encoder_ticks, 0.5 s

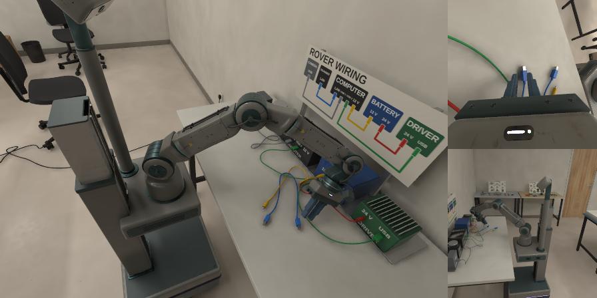R joints 22 48 -14 71 -17 85 81, 485 -353 850, -55 -17 -82, -81 37 46, 19. Torso joints 384. Base. Camera 21 -631 1540, 31 67 -67, 92 -38 4
2302,2593,1894,2854,1860,3018,2964,19,384,0,0,2048

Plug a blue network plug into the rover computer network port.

2301,2590,1892,2887,1862,2991,2976,20,384,0,0,2048
